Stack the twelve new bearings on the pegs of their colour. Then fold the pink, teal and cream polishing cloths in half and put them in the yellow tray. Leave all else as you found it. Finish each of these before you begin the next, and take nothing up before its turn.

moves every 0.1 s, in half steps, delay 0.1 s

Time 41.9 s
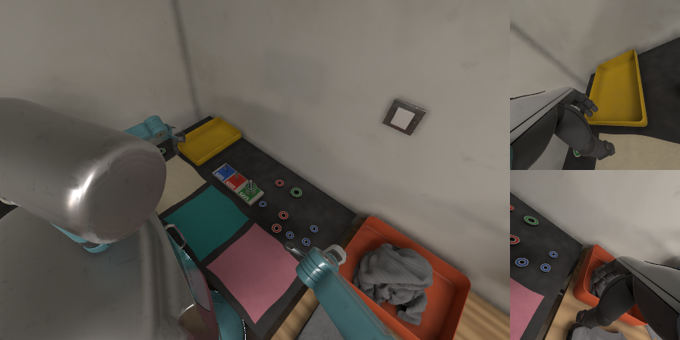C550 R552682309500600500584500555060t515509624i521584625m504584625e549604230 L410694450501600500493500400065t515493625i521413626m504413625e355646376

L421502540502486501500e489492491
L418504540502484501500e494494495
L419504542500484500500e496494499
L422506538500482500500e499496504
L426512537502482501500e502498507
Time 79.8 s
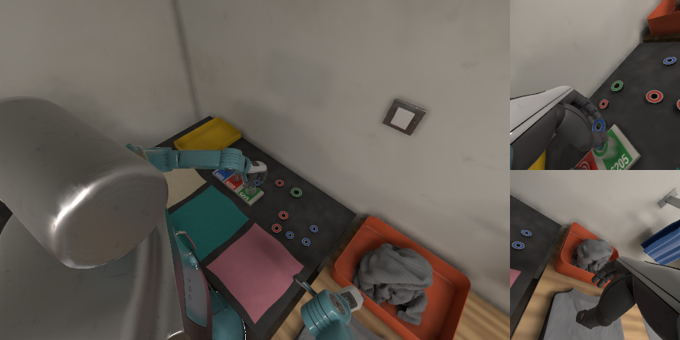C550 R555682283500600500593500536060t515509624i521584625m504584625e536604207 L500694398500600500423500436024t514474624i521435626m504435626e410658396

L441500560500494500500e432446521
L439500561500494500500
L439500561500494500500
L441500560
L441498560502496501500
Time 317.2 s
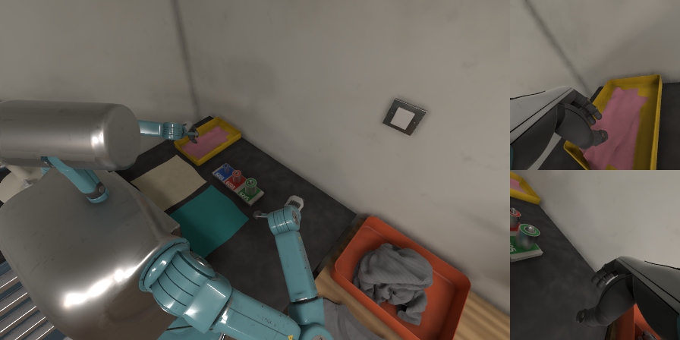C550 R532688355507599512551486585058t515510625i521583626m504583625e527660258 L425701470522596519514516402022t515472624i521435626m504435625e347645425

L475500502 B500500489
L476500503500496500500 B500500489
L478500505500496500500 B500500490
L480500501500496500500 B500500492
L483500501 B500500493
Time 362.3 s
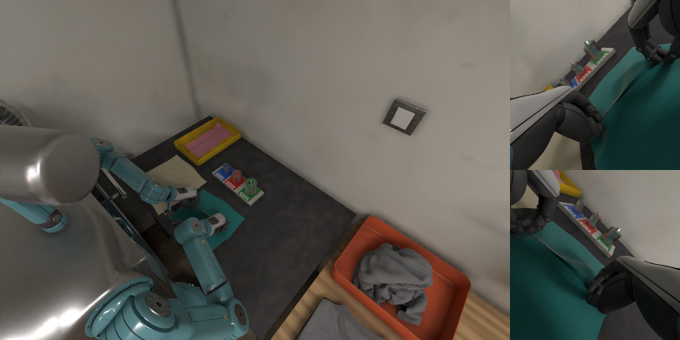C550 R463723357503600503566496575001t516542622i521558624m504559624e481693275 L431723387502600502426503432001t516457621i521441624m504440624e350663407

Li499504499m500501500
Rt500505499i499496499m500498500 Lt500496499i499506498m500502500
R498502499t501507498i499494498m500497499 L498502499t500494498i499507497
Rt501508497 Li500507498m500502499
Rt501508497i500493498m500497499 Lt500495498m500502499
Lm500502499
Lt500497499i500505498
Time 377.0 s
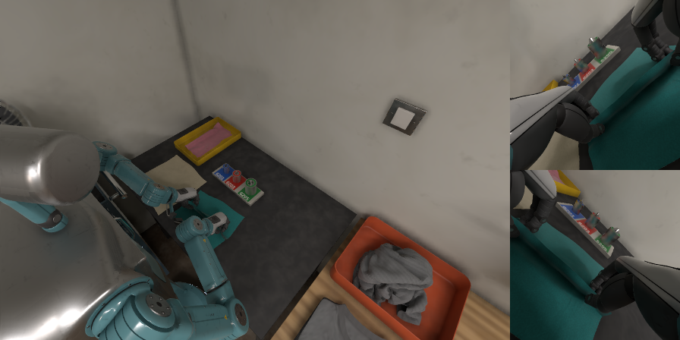C550 R464721358502600502566497575000t515539624i521554625m504555625e481693276 L432722386502600503433503426001t515459623i521444625m504444624e352666406

R500474500t500504499i500497500 L500472500
R500472500t500503499i500498500m500499500 L500470500
R500470500t500502500i500499500 L500470500
R499470502 L502470501500502500500
R499470502501500498500t500502500 L502470501
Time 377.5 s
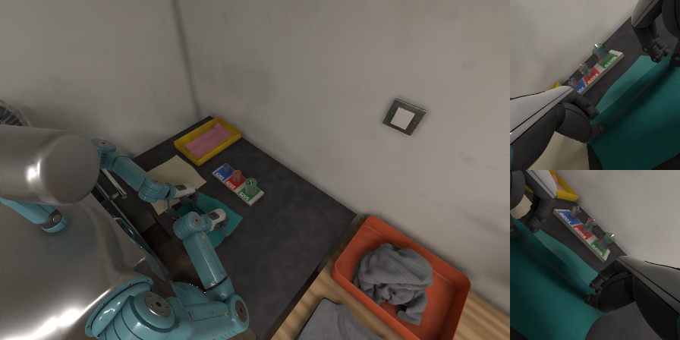C550 R464715358502600503566496575000t515539624i521553625m504555625e481692278 L432715386502600503433504426000t515459623i521444625m504443624e352664407

R502470501501498498500 L502470501501502498500
R502470501501498498500t500501500 L502470501
R502470501501498498500 L502468501503502500500e505482510
R502470501503498497500 L502470501504502498500e505482510
R503470503503498497500 L502470501503504497500
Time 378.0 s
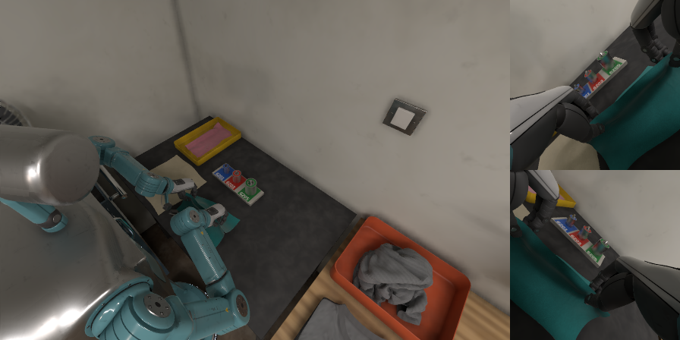C550 R464706358504600504565494576001t515539625i521554625m504555625e482690282 L432706386503600504431505428000t515459623i521444625m504443624e353659409

R503470503504496498500 L502470504503504497500
R503470503504496498500e512490513 L503470505503504497500
R503470503503496497500 L505470504503502497500
R503472503503496497500 L505472504503502497500
R502476501503496497500 L503476503503504497500
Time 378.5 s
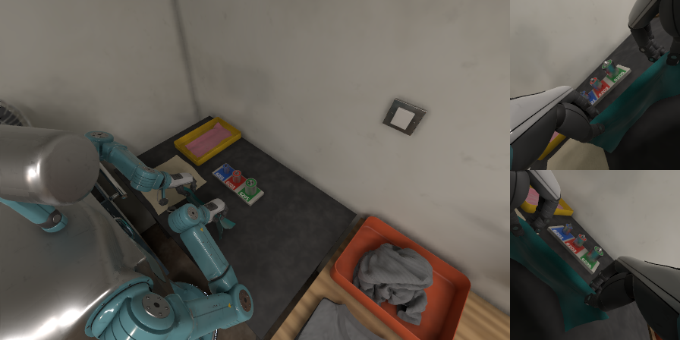C550 R465698359506600508562490577001t515539625i521554625m504555625e484688285 L433698387507600507429509430000t515459623i521444625m504443624e353656411

R502480501 L502482501504504498500
R502486504501498498500 L502486501
R502492501 L503490503501500498500
R500496500
R500498500
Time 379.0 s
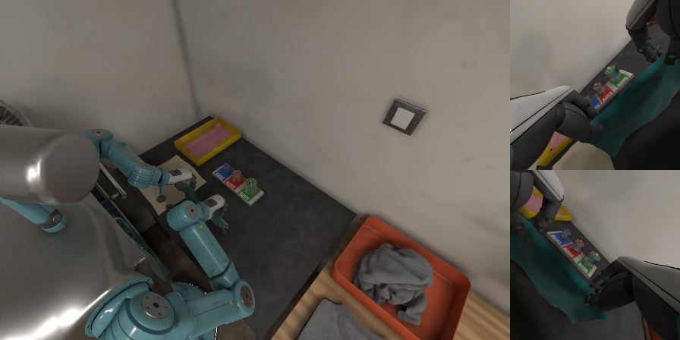C550 R465694359507599509561488579001t515539625i521554625m504555625e485687286 L434694388508599508428512431000t515459623i521444625m504443624e353655411

hold
hold
hold
hold
hold
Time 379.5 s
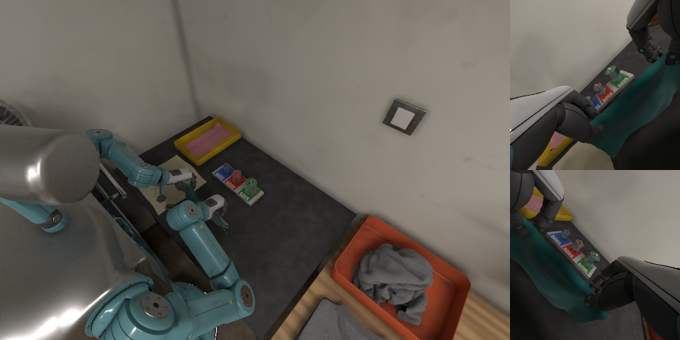C550 R465694359507599509561488579001t515539625i521554625m504555625e485687287 L434694388509599509428512431000t515459623i521444625m504443624e353655411

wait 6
Rt500502499i500498500m500499500
Rt501506498i499495499m500497499
Rt501510497i499493498m500496499
Rt501511496i499493497
Rt501512496i500493497
Rm500496498
Ri499492497
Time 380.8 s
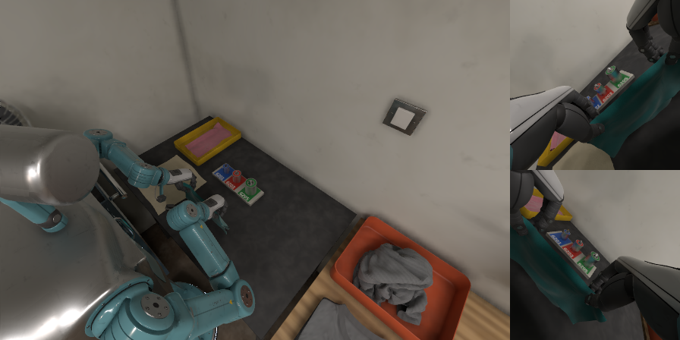C550 R465694359507599509561488579000t515539624i521553625m504554625e485687287 L434694388509599509428512431000t515459623i521444625m504443624e353655411

hold
hold
hold
hold
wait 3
R500496503503498500500 L500496500
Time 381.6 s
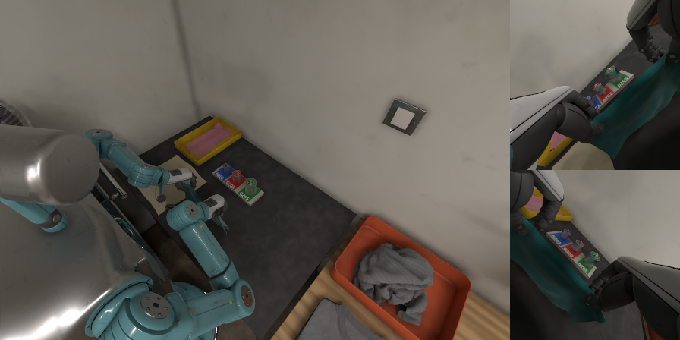C550 R465694359507599509561488579000t515539624i521553626m504553625e485687287 L434694388509599509428512431000t515459623i521444625m504443624e353655411

R503492505 L500492503501500498500
R505486512503496500500 L501484508
R506478518504494498500 L501478514501498496500
R508470525505492497500 L501470520502496494500
R509464532505492497500 L502464523502496494500
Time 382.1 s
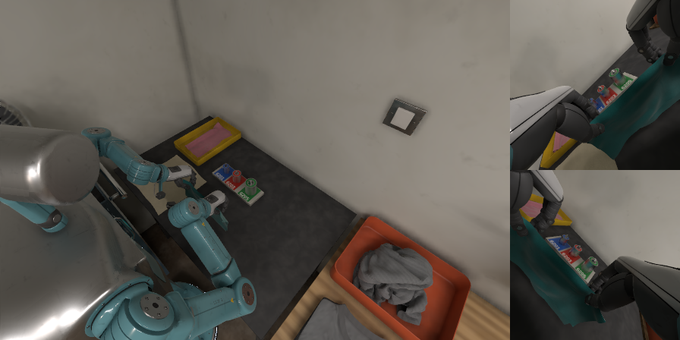C550 R466690363508599512558485580000t515539624i521553626m504553625e486686288 L434690390511599509429514431000t515459623i521444625m504443624e352653412

R513460537507490498500 L502460525504494495500e495474509
R510458540508488497500 L502458528504494495500
R512458542508488497500e523468528 L501458530502492494500
R510460543508488497500e536458528 L501460530502492494500
R513462543507488498500e530460523 L501462530504492493500
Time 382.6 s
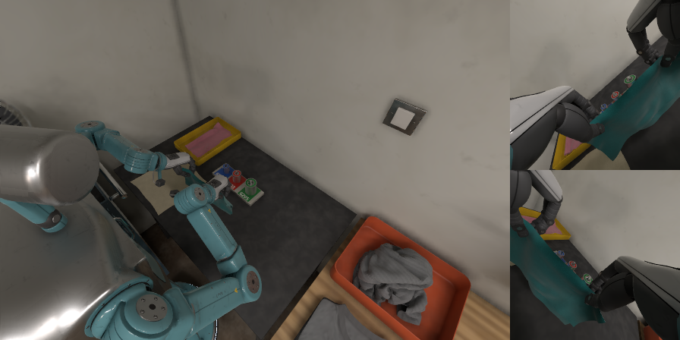C550 R469679373510598519549479585000t515539624i521553626m504553625e489680295 L435679397515598513434520427000t515459623i521444625m504443624e351648414

R512464544507486498500 L501464530504492493500
R511468546508486497500 L501468530502492494500
R511474546507488495500 L501472530501492496500
R512478544505488497500 L501478530501490496500
R511482546505488497500 L501482530501490496500
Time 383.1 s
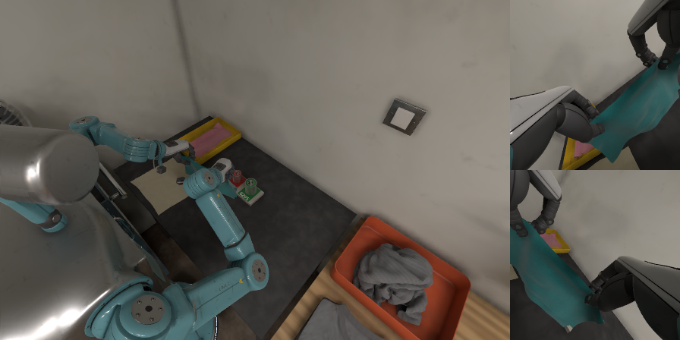C550 R473671386510596526538472588000t515539624i521553626m504553625e494672301 L436671406519597516441525423000t515459623i521444625m504443624e349643415

R511488546505488497500 L501488530500490497500
R511492549505488497500 L502492531500490497500
R509496550505488497500 L502496531500490497500
R509496550505488497500 L501496530500490497500
R509496550504488495500 L501498530500488497500
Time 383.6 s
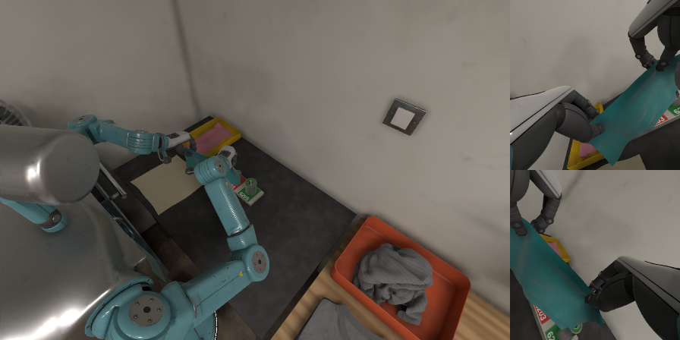C550 R476668399510595531527468591000t515539624i521553626m504553625e494668305 L436668414520596518449526418000t515459623i521444625m504443624e348642415

R508498552504488495500 L501498530500488497500
R508498552505488497500 L501498530500488497500
R507498553505488497500 L502498531500488497500
R507498553504486495500 L502498531500486497500
R506500555504486495500 L501498530498486499500e505492504
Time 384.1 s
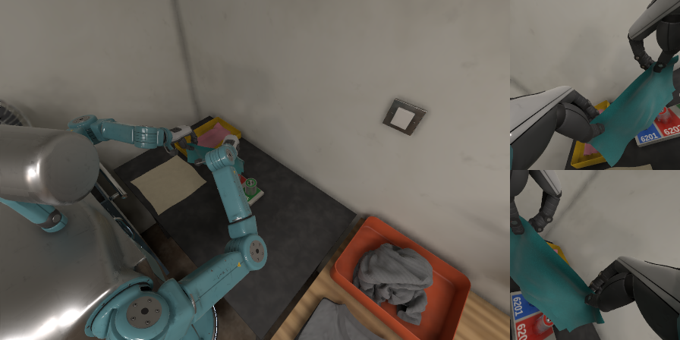C550 R478667414509593535514464592000t515539624i521553626m504553625e492662312 L437668423520596520461526412000t515459623i521444625m504443624e348642415

R504498556504488495500 L501498530497486497500
R504498556504488495500 L501498530498486496500
R503498558503488497500 L502500531500486497500
R503500558503488497500e487454534 L502500531498486499500
R503500555503488497500e491444532 L502498528497484497500
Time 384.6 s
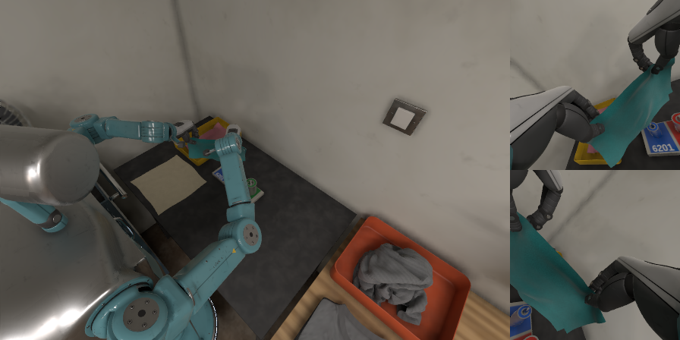C550 R479667428508592538503462592000t515539624i521553626m504553625e489656319 L437667430520596520472526408000t515459623i521444625m504443624e350642415

R504498551503488497500e484446531 L502498525498486496500
R500498543503490497500e481452528 L503500521500488497500
R500500534503494497500e480460523 L501500517500492500500
R502500523501496498500e486472517 L501500511500494500500
R501498514e489482509 L500500506
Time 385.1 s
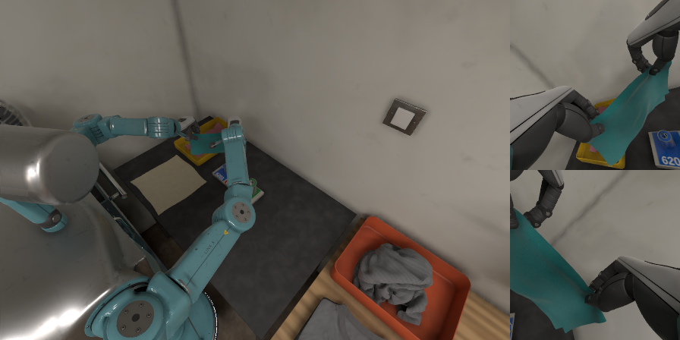C550 R480667441508591540494461592000t515539624i521553626m504553625e484641328 L438667436519596521483524405000t515459623i521444625m504443624e353642415

L500500503
hold
hold
hold
hold
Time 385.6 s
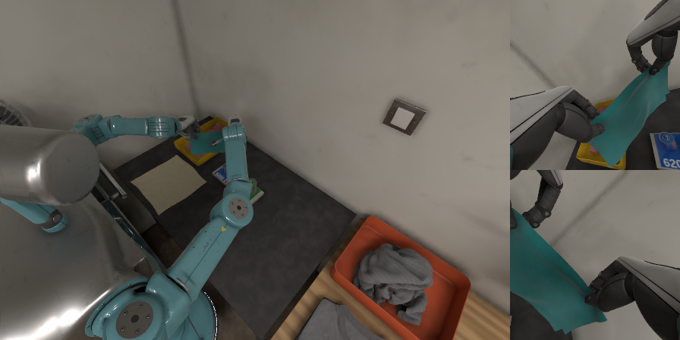C550 R480667441507591540493461592000t515539624i521553626m504553625e483640329 L438667437519596521483525405000t515459623i521444625m504443624e353642415

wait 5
R501500498
L501500498 B500500501
R504500498 L504500498 B500500502
R505500497 L507500498 B501500503
R508500494500502500500 L508500497500502500500 B501500504
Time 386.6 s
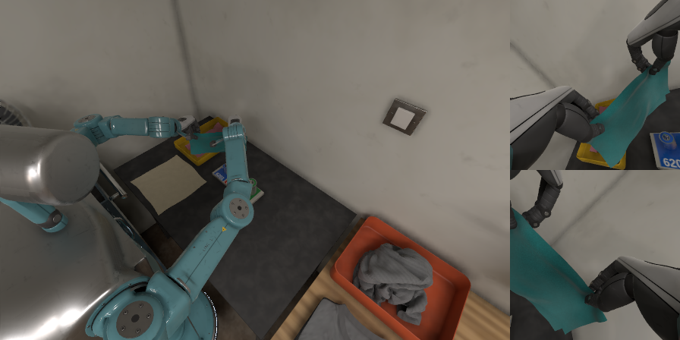C550 R480667441507591540493461592000t515539624i521553626m504553625e483640329 L438667437519596521484525404000t515459623i521444625m504443624e353642415

R511502494 L510500495 B501499505
R513502490500502500500 L511500494500502500500 B501499507
R515500489500504500500 L514498493500504500500 B501500508
R515500489 L515500495 B501500508
R516500487500504500500 L515500495498504499500 B502499509
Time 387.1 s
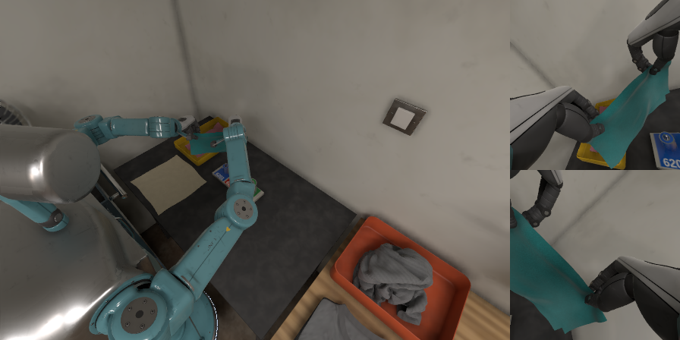C550 R480667441507591540493460592000t515539624i521553626m504553625e486641329 L438667436519596521484525404000t515459623i521444625m504443624e353642415

R520500483500504500500 L519500490500504500500 B502499511
R523500483500506500500 L522500490500506500500 B502499512
R523500483500506500500 L522500490500506500500 B502499512
R524500481500506500500 L522500490500506500500 B502499513
R525500480500506500500 L526500488500506500500 B502499514
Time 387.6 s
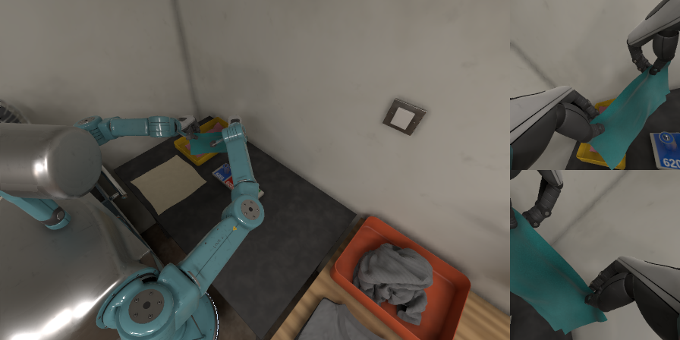C550 R480667441508591540493460592000t515539624i521553626m504553625e491644330 L438667437519596521484524404000t515459623i521444625m504443624e353643414

R528500479500506500500 L526500488500506500500 B502499515
R530500478500506500500 L527500487500506500500 B503499516
R531500476500506500500 L530500486500506500500 B503499517
R532500475497508500500e530502478 L533500486500508500500e523496501 B503499518
R533500473499508502500e531500476 L531500485500508500500e521494503 B503499518
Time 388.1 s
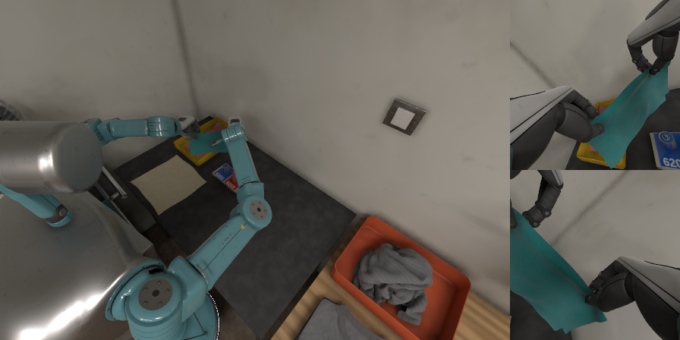C550 R480667441507591540493460592000t515539624i521553626m504553625e498646332 L438667437519596521484524404000t515459623i521444625m504443624e353643412

R533500473500508500500 L531498485501508498500 B503499519
R536502473500508500500 L536500483500508500500 B503498520
R538500472500508500500 L536500483500508500500 B503498520
R540500469500508500500 L537500482500510500500 B504499521
R540500469500508500500 L537500482500510500500 B504499522
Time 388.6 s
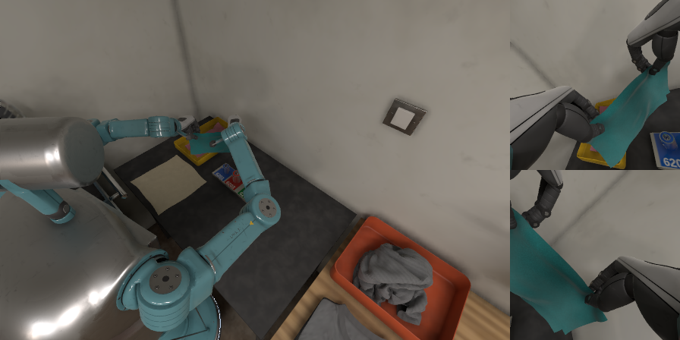C550 R480667441507591540493460592000t515539624i521553626m504553625e504649334 L438667436519596521484524404000t515459623i521444625m504443624e352643409

R539500470498510499500 L538502483500510500500 B504498522
R540500469498510499500 L540500481500508500500 B503498522
R543500466500510500500 L540498481500508500500 B504499523
R541500467500510500500 L540500481500510500500e527494499 B504499523
R541502467500510500500 L541500483500510497500 B504498523
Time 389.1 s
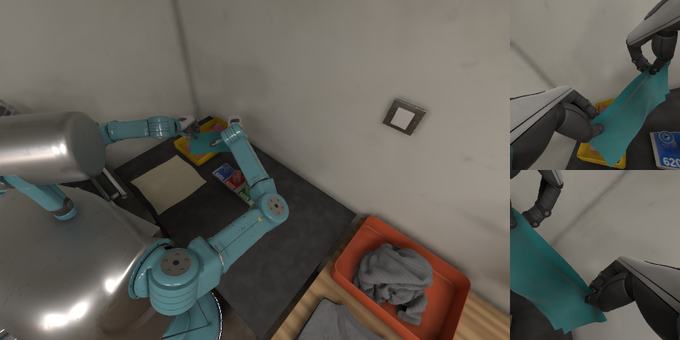C550 R480667441507591540493460592000t515539624i521553626m504553625e509650336 L437667436519596521484524404000t515459623i521444625m504443624e352644407

R543500466500508500500 L543500481500510497500 B504498524
R544500464500510500500 L542500478500510500500 B504498524
R544500467499510502500 L541500480500510500500 B504498524
R544500467500510500500e533498468 L543500481500510500500 B504499525
R546500465498510499500 L544500480500510500500 B504499525
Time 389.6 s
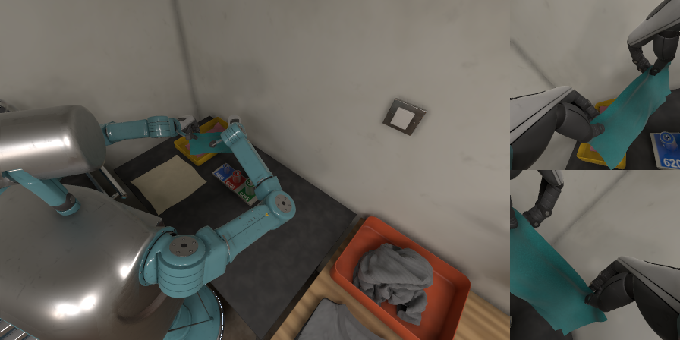C550 R480667441507591540493460592000t515539624i521553626m504553625e516652340 L437667437520596521484524404000t515459623i521444625m504443624e352643404

R543500466498510499500 L544500480500510500500e530494499 B504498524
R543500466500510500500 L543500481500510500500 B504498524
R546500465500510500500 L542500478500510500500 B504498524
R543500466500510500500 L541500480500510500500 B504498525
R543502466499510502500 L543500481500512500500 B504499525
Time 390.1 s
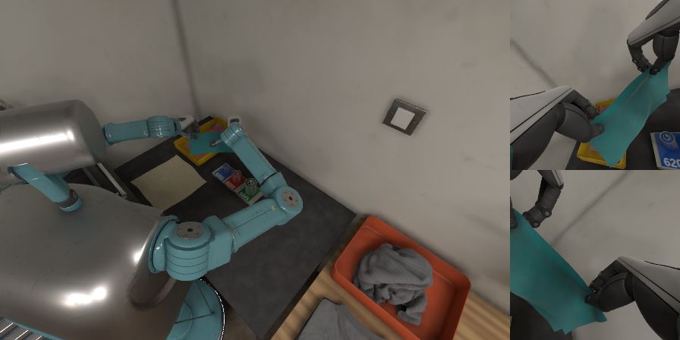C550 R479667441508591540493460591000t515539624i521553626m504553625e520652343 L437667437519596521484524404000t515459623i521444625m504443624e352643401

R544500467500510500500 L543498481500512500500 B504499524
R543500466500510500500 L541500480500510500500 B504498523
R541500467500510500500 L541500480501508498500 B504498523
R543500468498510499500 L543500481500508500500e527494499 B504499523
R540500469498508499500 L538500483500510500500 B504499523
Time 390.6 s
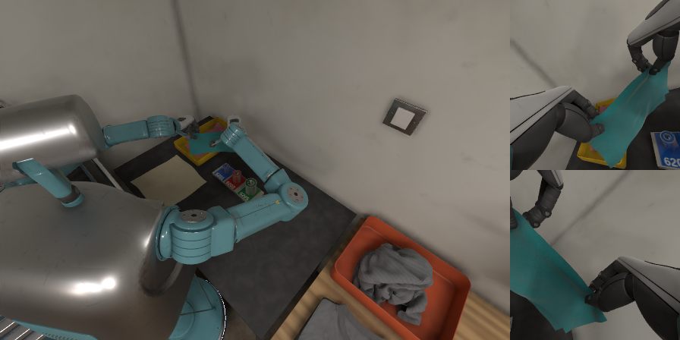C550 R479667442507591540493460591000t515539624i521553626m504553625e524651346 L437667437519596521484524404000t515459623i521444625m504443624e352643398

R539500467500508500500 L536498483500510500500 B503498522
R540500469500510500500 L537500482500510500500 B503498521
R540500471500510500500 L540500481500508500500 B504499521
R536500473500508500500 L536502483500508500500 B504499521
R533500473499508502500 L533500486500508500500 B503499520
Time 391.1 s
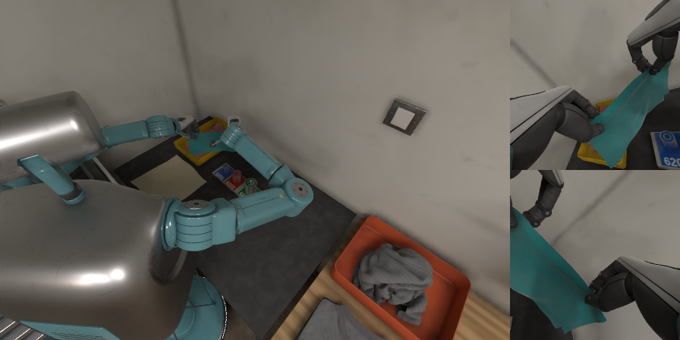C550 R479667442507591540493460591000t515539624i521553626m504553625e528649349 L437667437519596521484524404000t515459623i521444625m504443624e352642395

R536500470498508499500 L534498485500508500500 B503498519
R535500472498508499500 L533498483501508498500 B503498518
R534500476500508500500 L531502485500508500500 B503499518
R531500479500508500500 L530502486500508500500e518494500 B503499517
R528500477500506500500e520476470 L527498487500506500500 B503499516
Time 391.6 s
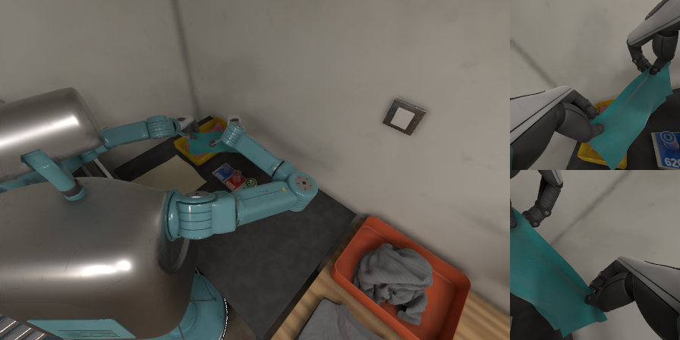C550 R479667442507591540493461592000t515539624i521553626m504553625e531645351 L437667437519596521484524404000t515459623i521444625m504443624e352642392

R530500478500506500500 L528498489500506500500 B502499515
R528500479500506500500 L525500490500506500500 B502499515
R524500481500506500500 L523500488498506499500 B502499514
R523500483 L522500490498506499500 B502499513
R522500484500504500500 L521500491500504500500 B502499511
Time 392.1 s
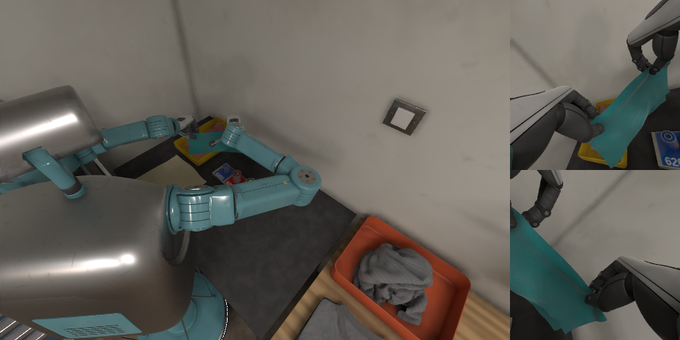C550 R479667442507591540492460591000t515539624i521553626m504553625e534639353 L436667437519596521484524404000t515459623i521444625m504443624e352641390

R519500484500506500500 L519500490500504500500 B502499510
R517502486 L516500493500504500500 B502499510
R516500487498504499500 L515500495500504500500 B502500509
R513500490 L514500493 B501500508
R512500492500502500500 L511500494500502500500 B501500507
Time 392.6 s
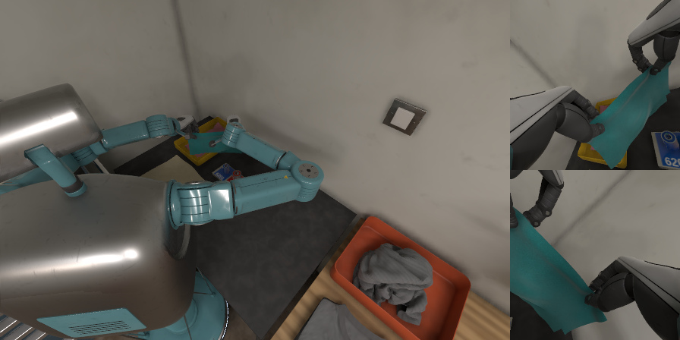C550 R479667442508591540492461592000t515539624i521553626m504553625e534636354 L437667437519596521484524404000t515459623i521444625m504443624e352641389

R512500492 L510500495500502500500 B501499505
R508500494500502500500 L508500497500502500500 B501499504
R507500495 L507500498 B500500503
B500500502
R501498498 L501500498501502498500
